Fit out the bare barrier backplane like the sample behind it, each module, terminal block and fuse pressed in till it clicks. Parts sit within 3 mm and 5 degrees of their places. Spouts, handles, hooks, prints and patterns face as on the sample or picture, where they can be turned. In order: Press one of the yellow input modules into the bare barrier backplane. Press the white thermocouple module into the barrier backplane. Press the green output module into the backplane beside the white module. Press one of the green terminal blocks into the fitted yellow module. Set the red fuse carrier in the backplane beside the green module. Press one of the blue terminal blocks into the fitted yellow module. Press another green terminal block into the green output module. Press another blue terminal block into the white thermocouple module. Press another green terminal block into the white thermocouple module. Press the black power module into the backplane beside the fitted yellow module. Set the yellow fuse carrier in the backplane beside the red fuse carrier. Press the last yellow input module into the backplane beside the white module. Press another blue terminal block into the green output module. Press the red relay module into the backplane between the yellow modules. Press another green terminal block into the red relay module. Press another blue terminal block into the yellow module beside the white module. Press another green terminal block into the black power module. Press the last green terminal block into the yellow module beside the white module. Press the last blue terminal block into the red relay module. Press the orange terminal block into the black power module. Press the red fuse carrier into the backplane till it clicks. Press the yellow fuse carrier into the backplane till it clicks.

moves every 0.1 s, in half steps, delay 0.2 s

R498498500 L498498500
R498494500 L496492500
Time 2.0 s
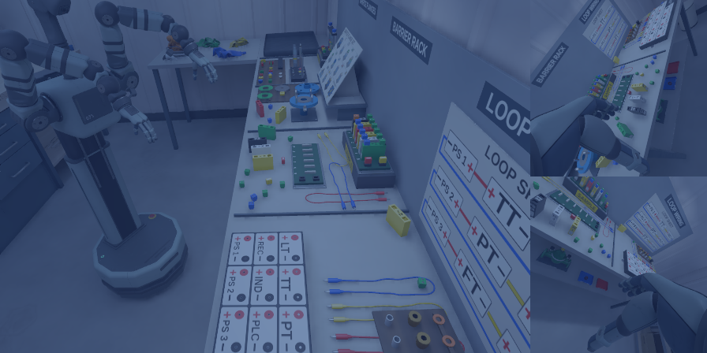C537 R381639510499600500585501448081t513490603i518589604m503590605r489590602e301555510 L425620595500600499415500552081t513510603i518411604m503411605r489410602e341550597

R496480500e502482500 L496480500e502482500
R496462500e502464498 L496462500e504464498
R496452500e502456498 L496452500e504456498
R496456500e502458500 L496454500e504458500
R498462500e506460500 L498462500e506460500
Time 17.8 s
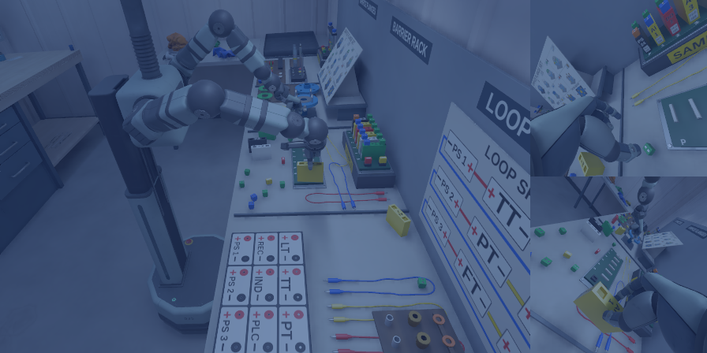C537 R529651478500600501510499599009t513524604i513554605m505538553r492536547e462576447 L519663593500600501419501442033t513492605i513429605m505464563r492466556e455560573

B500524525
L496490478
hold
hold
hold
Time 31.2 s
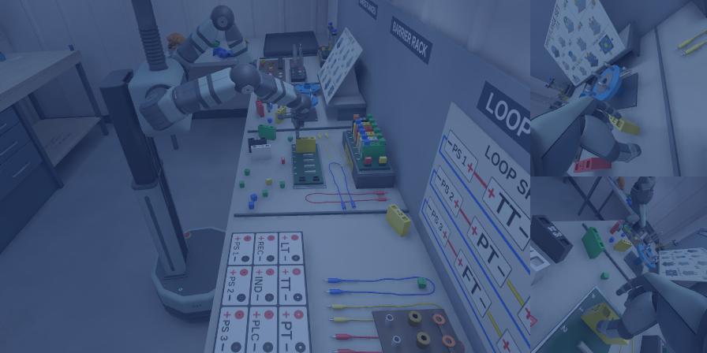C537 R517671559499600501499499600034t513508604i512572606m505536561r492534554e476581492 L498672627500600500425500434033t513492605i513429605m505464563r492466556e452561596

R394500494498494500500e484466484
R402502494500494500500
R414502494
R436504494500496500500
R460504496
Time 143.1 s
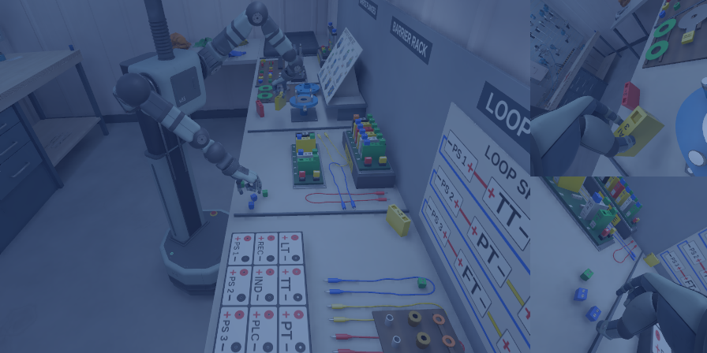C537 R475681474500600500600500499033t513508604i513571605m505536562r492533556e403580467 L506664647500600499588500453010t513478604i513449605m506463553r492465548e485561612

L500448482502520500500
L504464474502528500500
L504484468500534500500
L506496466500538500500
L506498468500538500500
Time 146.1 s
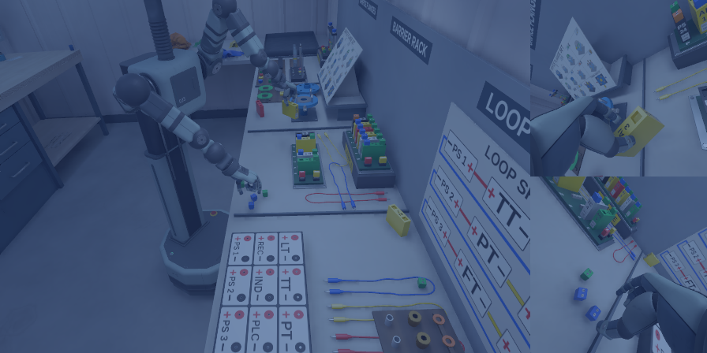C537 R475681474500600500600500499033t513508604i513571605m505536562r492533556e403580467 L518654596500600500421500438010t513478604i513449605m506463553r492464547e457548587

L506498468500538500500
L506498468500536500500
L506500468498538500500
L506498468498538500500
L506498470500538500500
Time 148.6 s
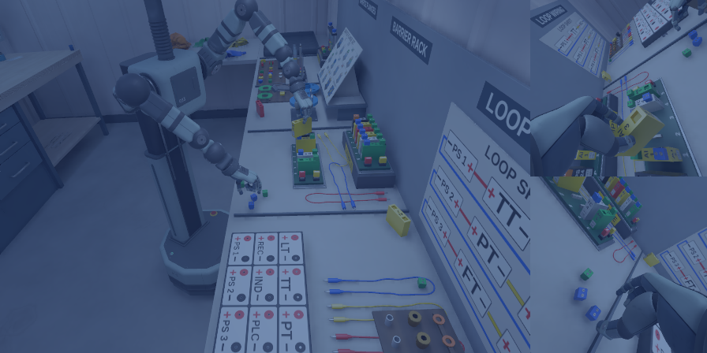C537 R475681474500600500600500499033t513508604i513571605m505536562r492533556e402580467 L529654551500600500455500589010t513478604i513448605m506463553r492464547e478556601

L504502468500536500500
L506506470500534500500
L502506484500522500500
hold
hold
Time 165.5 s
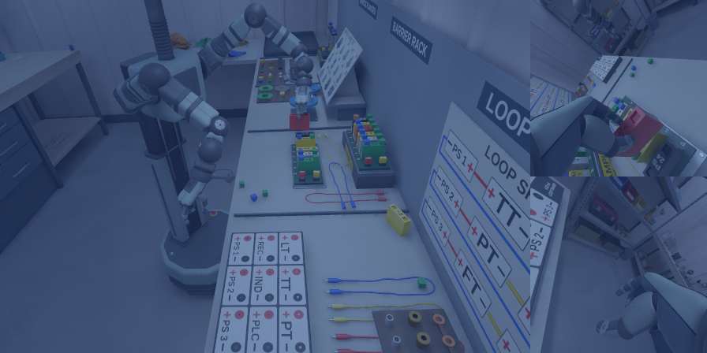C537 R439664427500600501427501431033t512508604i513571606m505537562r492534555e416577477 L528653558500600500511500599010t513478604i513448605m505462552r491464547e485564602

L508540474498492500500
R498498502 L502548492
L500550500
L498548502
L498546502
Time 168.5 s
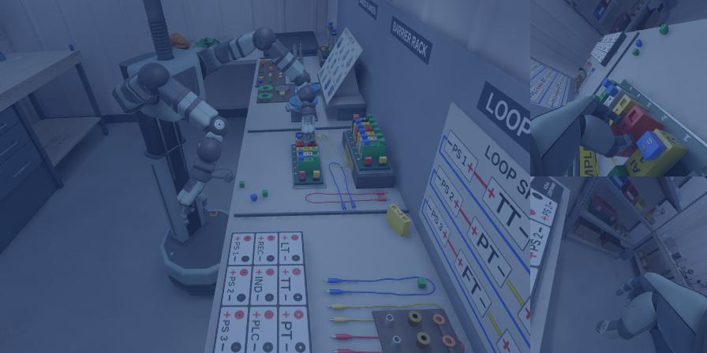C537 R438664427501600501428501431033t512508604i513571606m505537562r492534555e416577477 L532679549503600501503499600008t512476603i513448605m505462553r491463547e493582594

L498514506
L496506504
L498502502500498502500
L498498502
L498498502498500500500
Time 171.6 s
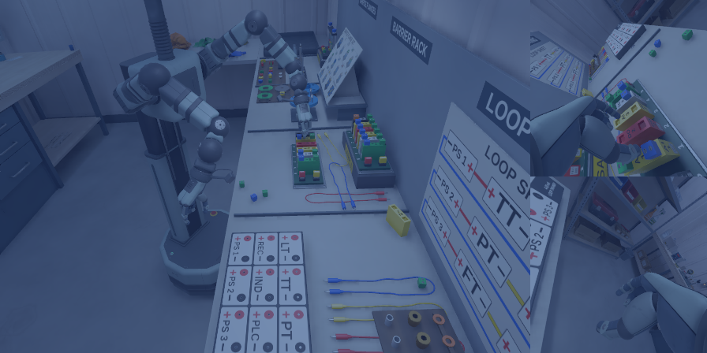C537 R439664427500600501428501431033t512508604i513571606m505537562r492534555e416577477 L527667553502600500473500596035t512493604i512428605m505463562r492466555e483565596

L474494520500464500500
L472494518500464502500
L472494518500464500500
L474496520500464500500
L474496520500464500500
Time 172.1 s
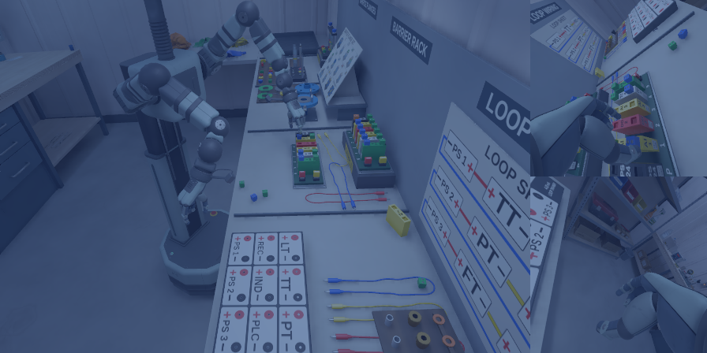C537 R439664427500600501428501431033t512508604i513571606m505537562r492534555e416577477 L521665558501600501446500584035t512493604i512429606m505463562r492466555e477559595

L474496520500464500500
L474494518500464500500
L474494518500464500500
L476496518500466500500
L478496516498470500500
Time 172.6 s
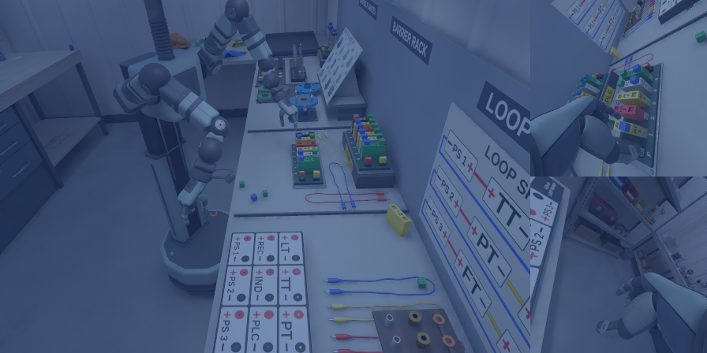C537 R439664427500600501428501431033t512508604i513571606m505537562r492534555e416577477 L514664562500600500421500561035t512493604i512429606m505463562r492466555e469553590

L482498514498476500500
L488498510500484500500
L494498506500492500500
hold
hold
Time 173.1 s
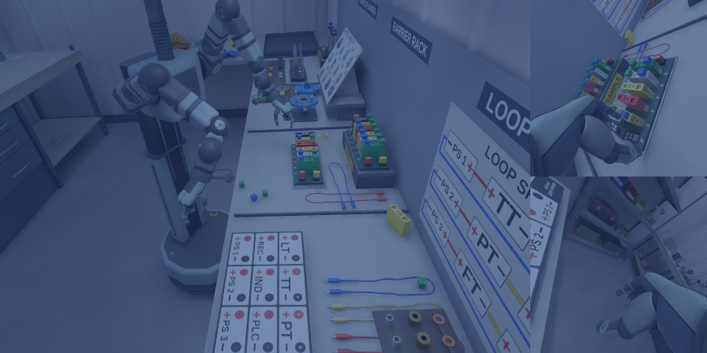C537 R439664427500600501428501431033t512508604i513571606m505537562r492534555e416577477 L509664565501600500409501542035t512493604i512429606m505463562r492466555e460551583

B500499500
B501496502
B502491505
B503484509
B504477512
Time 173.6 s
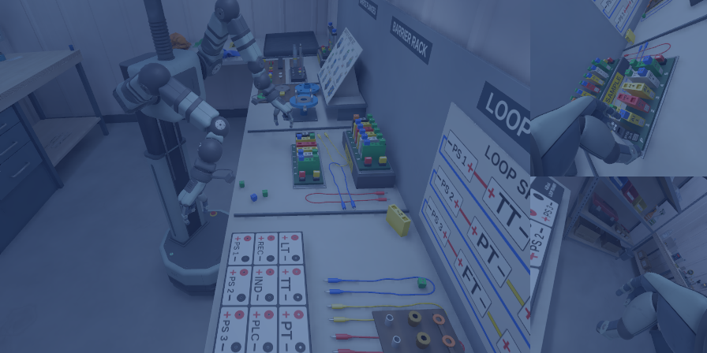C537 R439664426500600500428500431033t512508604i513571606m505537562r492534555e416577477 L509664565501600500409501542035t512493604i512429606m505463562r492466555e460551583

B506471516
B508465519
B509460522
B509455525
B510451528
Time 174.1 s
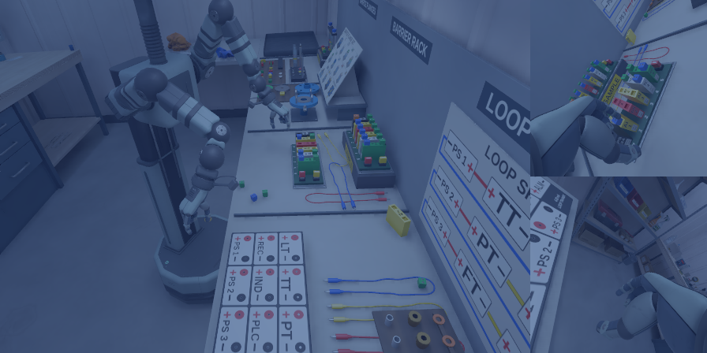C537 R443664414500600500433500426033t512508604i513571606m505537562r492534555e417577462 L504664557500600500407501536035t512493604i512429606m505463562r492466555e454552571

B512446530
B513442532
B513440534
B514437535
B515436536
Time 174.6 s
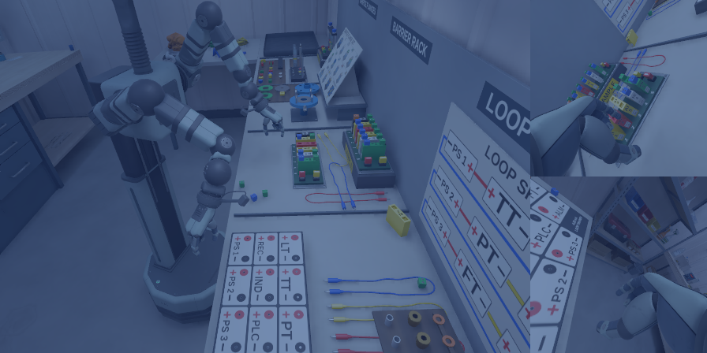C537 R453664393500600501441501419033t512508604i513571606m505537562r492534555e422577438 L497664542501600500403501525035t512493604i512429606m505463562r492466555e446552550

B515435536
B514435536
B514435536
B515436536
B514438535
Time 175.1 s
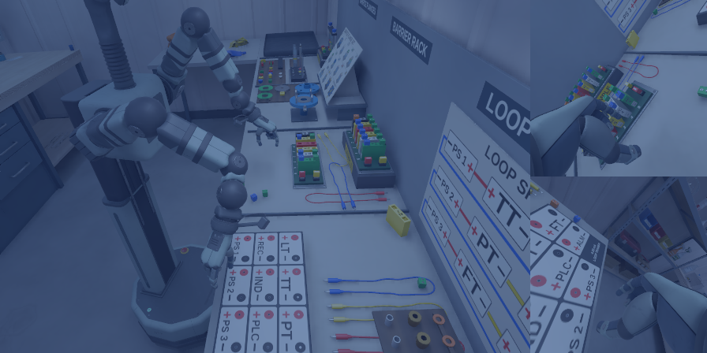C537 R466664371500600501452501412033t512508604i513571606m505537562r492534555e428577416 L492664525501600500401501513035t512493604i512429606m505463562r492466555e440552530

B513441533
B512444532
B512448529
B510452527
B509456524
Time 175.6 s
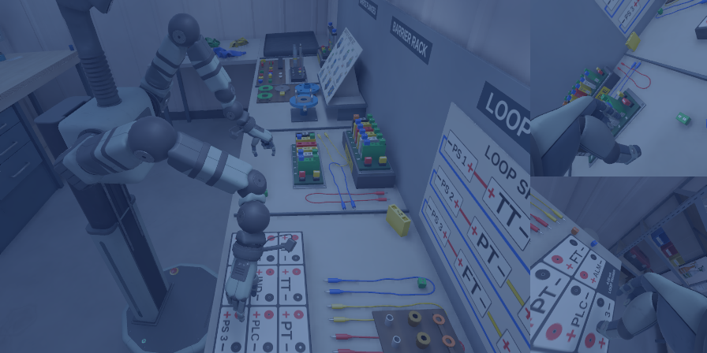C537 R484664350500600501464501407033t512508604i513571606m505537562r492534555e442577386 L488664506501600500400501499035t512493604i512429606m505463562r492466555e436551501

B508461521
B507467518
B506473515
B504479512
B503486508
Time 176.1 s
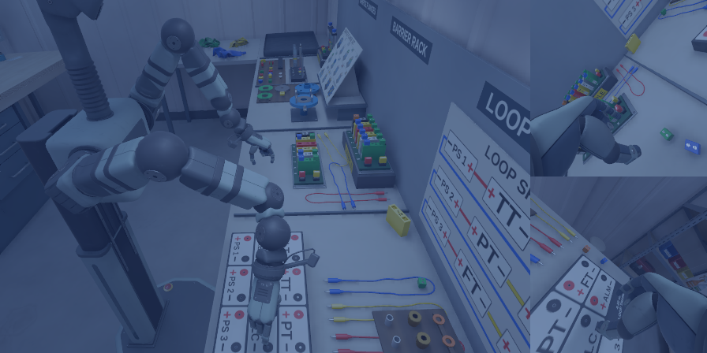C537 R495664339500600501471501404033t512508604i513571606m505537562r492534555e450577372 L487664494501600500400501492035t512493604i512429606m505463562r492466555e436551486

B501493504
hold
hold
hold
hold
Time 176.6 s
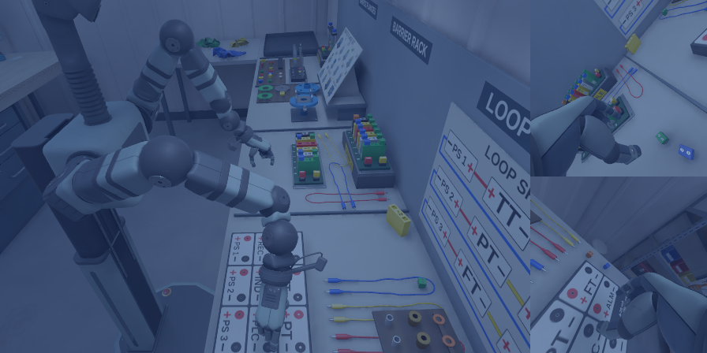C537 R497664337500600501473501404033t512508604i513571606m505537562r492534555e452577369 L487664493501600500400501490035t512493604i512429606m505463562r492466555e436551483

hold
hold
hold
hold
R496500480 L498518498t500499501e518514508
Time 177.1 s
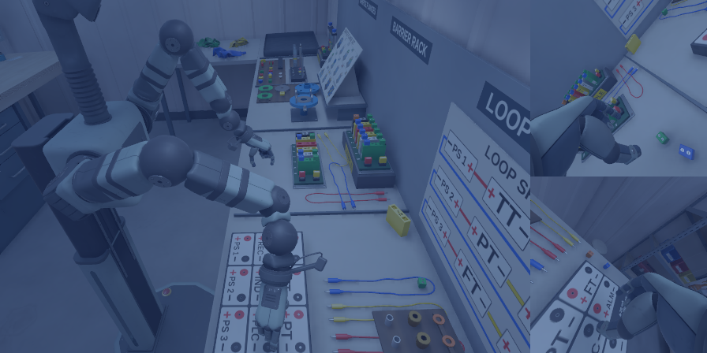C537 R497664337500600501473501404033t512508604i513571606m505537562r492534555e452577369 L487664493501600500400501490035t512493604i512429606m505463562r492466555e435551483

R494504454 L498538492500498500500t500496501i500501500e536528514
R494510426500502500500 L500558488500496500500t501490500i501508500m500500498r500500499e548544504
R494514408500504500500 L500566488500496500500t501500500i500499500m499500500r500499500e550556490
R490516394 L498560492t500503500i500499500m500500501r500500501e542552488
R490514392498502500500 L498542496m500500501r500500501e530540492
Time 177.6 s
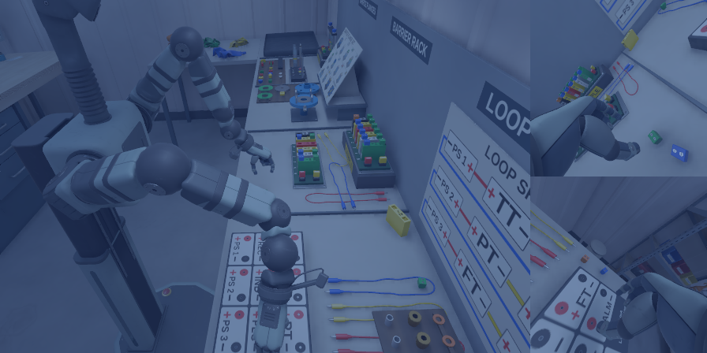C537 R496666326500600501472501404033t512508604i513571606m505537562r492534555e451579365 L487673491500600500401500488027t513487605i513433606m505463561r492466555e442556484

R488514394498502498500 L496520500e516522496
R488520398498504498500 L496506502e508508500
R490530406 Le504502502
R494540422 L498500502
R494544450
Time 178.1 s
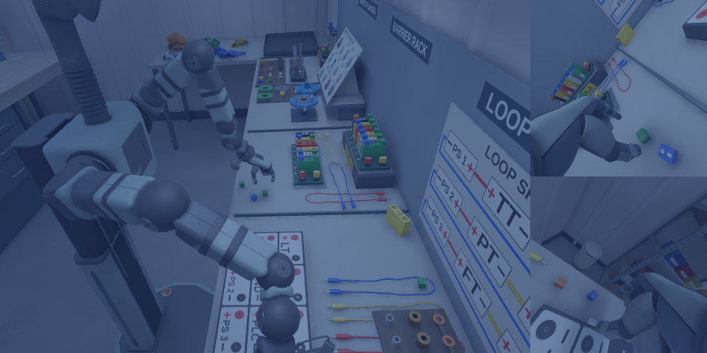C537 R494672294500600500469500405033t512508604i513571606m505537562r492534555e451594354 L487681490500600500401500488033t513492605i512430606m505463562r492466556e448565482

R496538478
R496520496
R496504502
hold
R496498502500502500500
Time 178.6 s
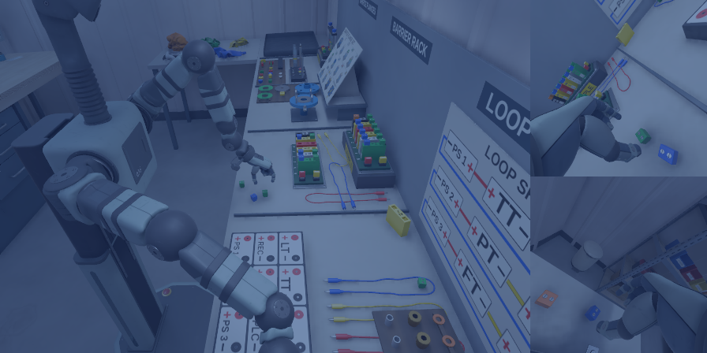C537 R494681287500600500469500405033t512508604i513571606m505537562r492534555e451605352 L487681490500600500401500488033t513492605i512430606m505463562r492466556e448565483

hold
hold
hold
hold
R494496506
R494494510 L498498506
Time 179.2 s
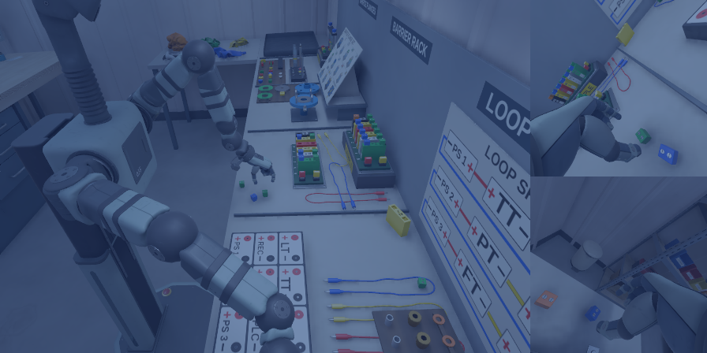C537 R494681287500600500468500405033t512508604i513571606m505537562r492534555e451606353 L487681490500600500401500488033t513492605i512430606m505463562r492466556e448565483

hold
hold
hold
R496512502t500502500i500501499 L498514500498500500500t500499500i500499500
R496526500t500505500i500497499 L498528500t500496500i500502500
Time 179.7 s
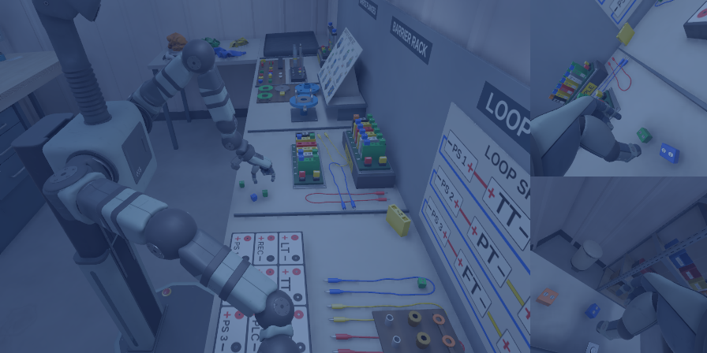C537 R493680288500600500468500405033t512508604i513571606m505537562r492534555e451605353 L487681491500600500401500488033t513492605i512430606m505463562r492466556e448565483

R496536500498500500500t500506501i500496500 L498534500t500495500i500503500
R496536500t500505500i500494500 L498534500
R496536502t500504500i500495500 L498534500t500496500i500504500
R496530502t500504500i500495500 L496530500t500496500i500505500
R496524502t500504500i500495500 L496524502t500496500i500506500
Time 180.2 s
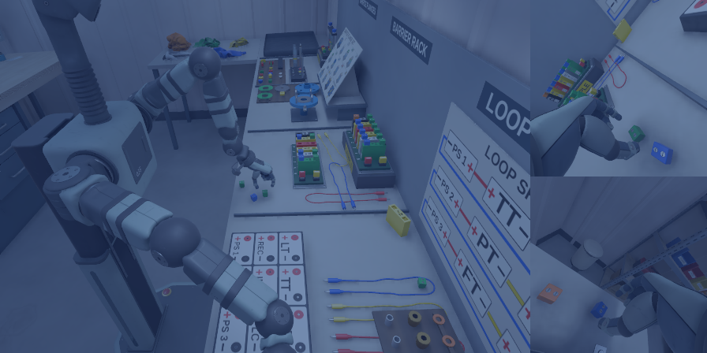C537 R493688287500600499468499405026t512513605i513567605m505537562r492534555e452612353 L487687490500600500401500488028t513488605i512432606m505463562r492466556e452571483

R496516504t500504500i500495500 L498518502t500496500i500506500
R496508504t500504500i500495500 L498510502t500496500i500507500
R496500504t500504500i500495500 Lt500495500i500507500
Rt500504500i500495500 Lt499495500i500508500
Rt500505500i500495500 Lt500495500i501508500
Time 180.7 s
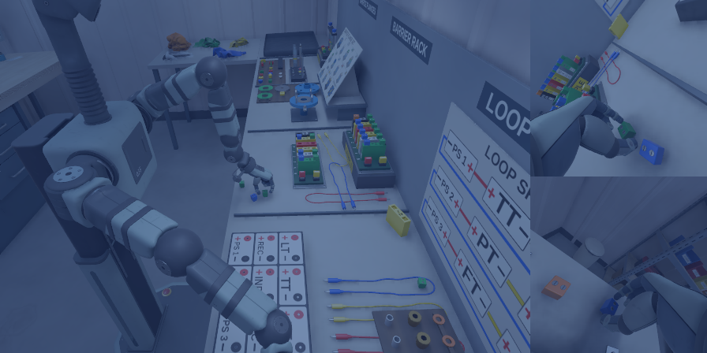C537 R494694287500600499468499405016t513519605i513559605m505537562r492534555e451619354 L487693490500600500401500488017t513482605i513441606m505463562r492466556e455577483

Rt500505500i500495500 Lt500494500i501508500
Rt500504500i500495500 Lt500495499i501508499
Rt500501500i500499500 Lt501495498i501507497r500500499
Rt500506498i501494498m500500499 Lt501489496i502512495m500500498r500500497
Rt501511496i502489496m500500497r500500498 Lt501484495i502515494m500500497
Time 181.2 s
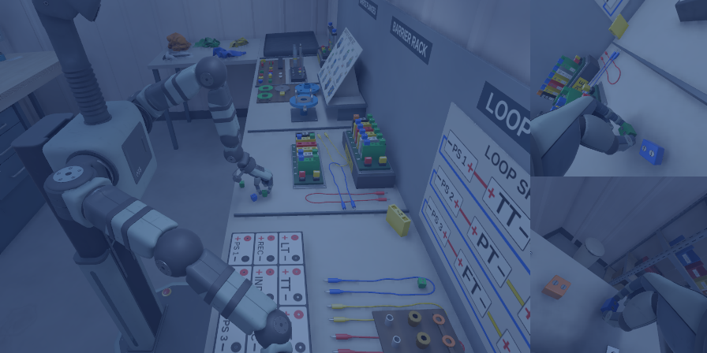C537 R493694287500600499468499405009t513524605i513554606m505537562r492534555e451619354 L487693490500600500401500488009t513478605i513449607m505463562r492466556e455576483

R496494504t501514495i502486495 L498496502i502514495
R496474504m500500497r500500497 L498480502m500500497r500500498
R496450506t501514496m500500497 L498460502t502485496r500500498
R496424512500498500500r500500498 L502436500500502500500m500500497r500500498
R496410522500492500500m500500497r500500498 L508418496500506500500
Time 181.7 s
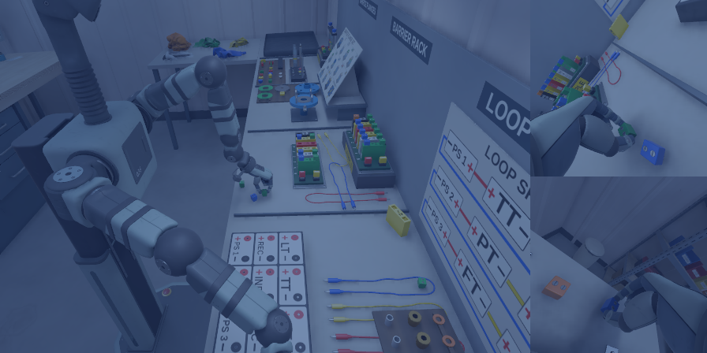C537 R494691287500600499468499405007t513525604i513552605m505537559r492534553e452613353 L487691490500600500401500488008t512477604i513450605m505463559r492466552e453573483

R500408540500482500500 L520412488500512500500m500500497r500500498
R504418558500474500500m500500498r500500498 L532416480500518500500
R510440572500468500500m500500498r500500498 L548428472500524500500
R512460580500464502500 L560442464500530500500m500500498r500499498
R514480582500464502500m500500498r500501498 L564460458498532500500
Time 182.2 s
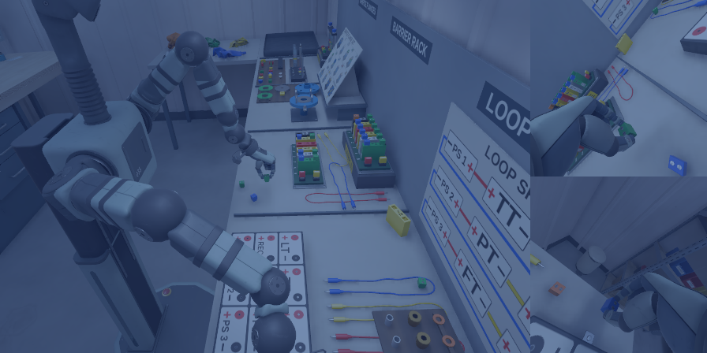C537 R495669297501600499483500401007t513525604i513552605m505537555r492534550e447585353 L493670486500600500400500498008t513477604i513450605m505463555r492466550e442556486

R514490582500464500500 L564474458498532500500
R512492582500462500500 L556482464500528500500
R512492582500462500500 L542486470500524500500m500499499r500499499
R510492582502462500500m500501499r500501499 L530488478500518500500
R512492584502462500500 L520492488498512498500
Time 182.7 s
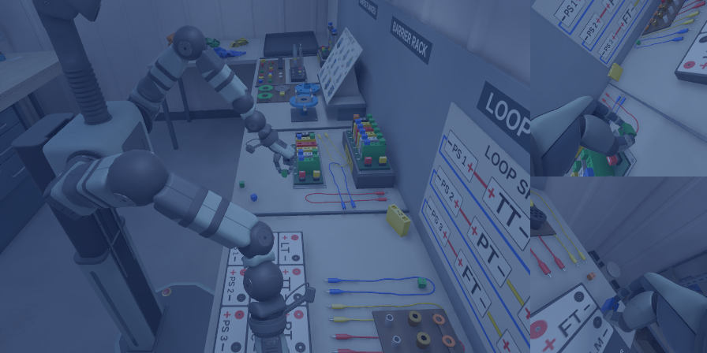C537 R499665318500600499518499402007t513525604i513552605m505537553r492535548e443572356 L510661476500600500403500526008t513477604i513450605m505463553r492465548e443558488

R512490582500462500500 L510496494
R512492582500462500500
R512492584500464500500 L498500502500500500500
R512492582500464500500
R512492582500462500500 L496498502
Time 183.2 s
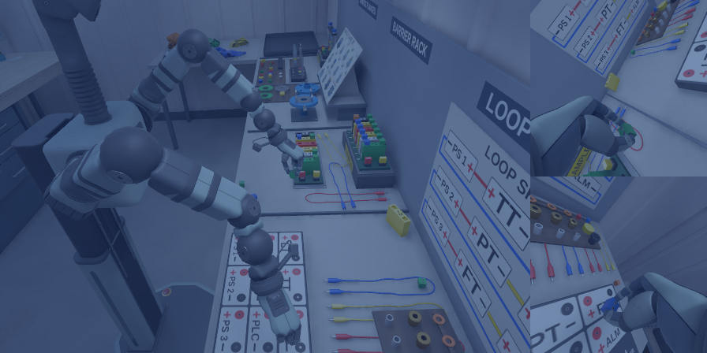C537 R503664338500600499548499412007t513525604i513552605m505538552r492536547e442567361 L514660473500600499406500533009t513477604i513450605m505462553r492464547e445559489

R512492582502462500500
R512492580500462500500
R512492580500462500500
R514492582500462500500
R514492580500464500500
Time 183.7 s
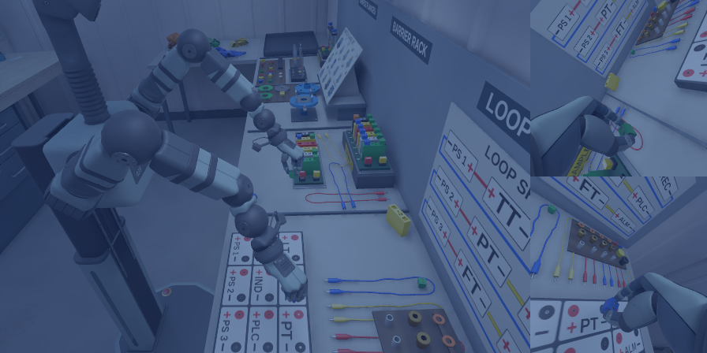C537 R507662362500600499578499437007t513525604i513552605m505538552r492536547e442562368 L513660473500600499406500533009t513477604i513450605m505462553r492464547e445559489

R510494572500468500500e506502514
R508494560500472500500
R506496544502478500500
R502496530502486500500
R500498516500492500500
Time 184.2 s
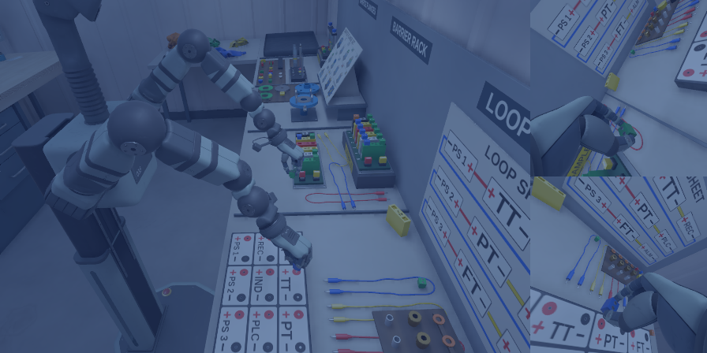C537 R511661380500600499593500463007t513525604i513552605m505538552r492536547e442561372 L514660473500600499406500533009t513477604i513450605m505462553r492464547e445559489

hold
R498498500
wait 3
R498500498
L498498500
R500500498
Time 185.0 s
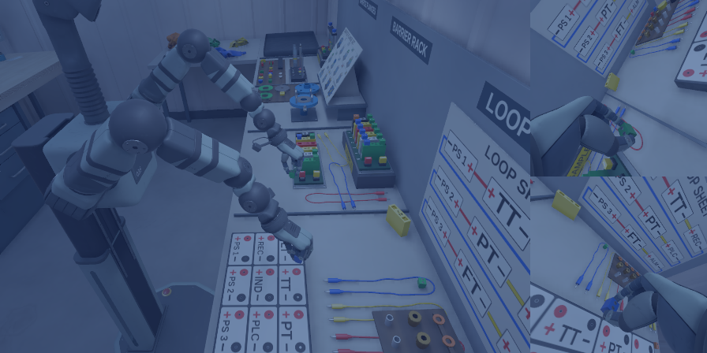C537 R511661383500600499595500468007t513525604i513552605m505538552r492536547e442561373 L513660473500600499406500533009t513477604i513450605m505462553r492464547e445559489

hold
L498500500
hold
B501502502
B504510508
B508523517
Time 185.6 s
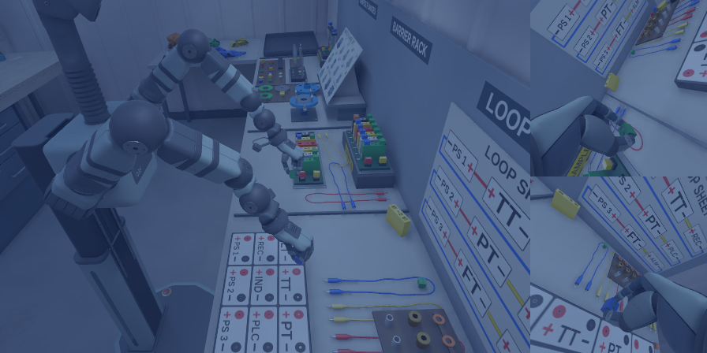C537 R511661383500600499595500468007t513525604i513552605m505538552r492536547e443562372 L514660473500600499406500533009t513477604i513450605m505462553r492464547e445559489

B512536527
B515546535
B517553541
B518559545
B519561546
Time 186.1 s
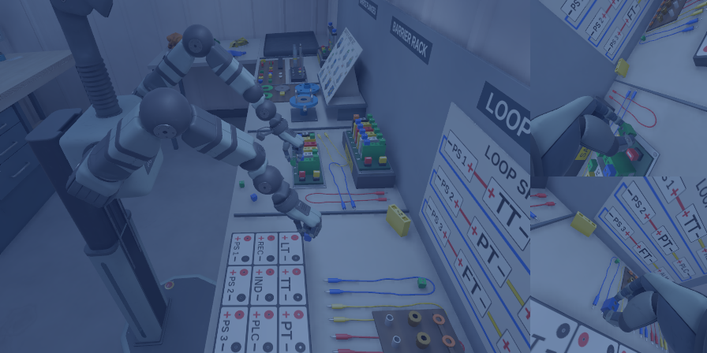C537 R522661413500600500597500476007t513525604i513552605m505538552r492536547e457562401 L516660503500600499403500524009t513477604i513450605m505462553r492464547e446559517

B519560546
B517555543
B515548538
R496498496 B513539531
B509528522
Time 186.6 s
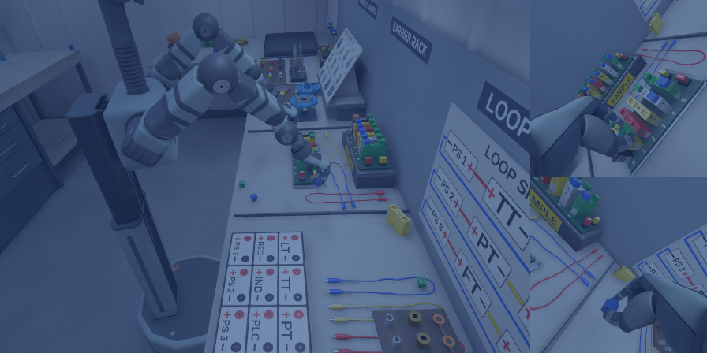C537 R534661470500600499600500493007t513525604i513552605m505538552r492536547e471561446 L513660558500600499400500508009t513477604i513450605m505462553r492464547e442559558

B505516512
hold
hold
hold
hold
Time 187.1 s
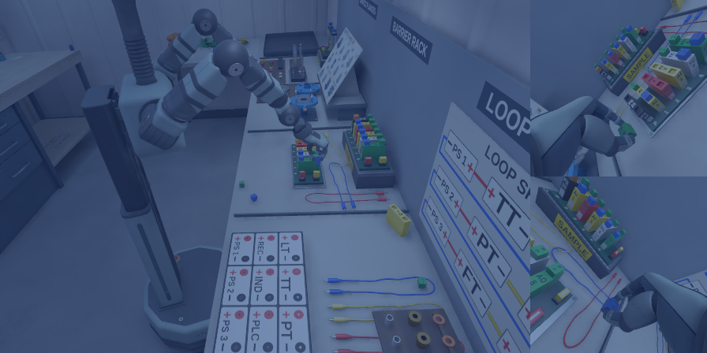C537 R536661490500600499600500498007t513525604i513552605m505538552r492536547e474561457 L510660576500600499400500502009t513477604i513450605m505462553r492464547e440559569

hold
hold
hold
hold
hold
